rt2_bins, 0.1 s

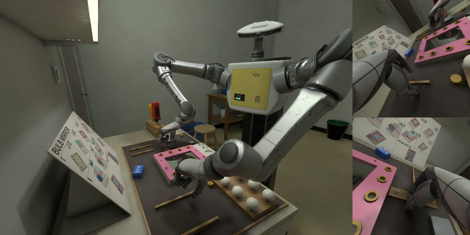R 568 -206 19, 24 5 -97, 87 -44 20, 0, tips 18 41 122, 19 60 124, 7 47 79, -11 44 70. L 714 119 49, 7 -25 -97, -27 93 -26, 27, tips 14 -21 134, 16 -81 135, 7 -47 80, -11 -43 71. Base. Camera 1000 444 426, -59 -75 -29, -77 63 -5

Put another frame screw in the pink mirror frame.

0 128 128 128 125 121 128 255 128 128 128 128 128 128 128 128 127 128 128 127 128 128 128 128 128 128 188 128 128 128 128 128 128 128 128 128 128 128 128 128 128 128
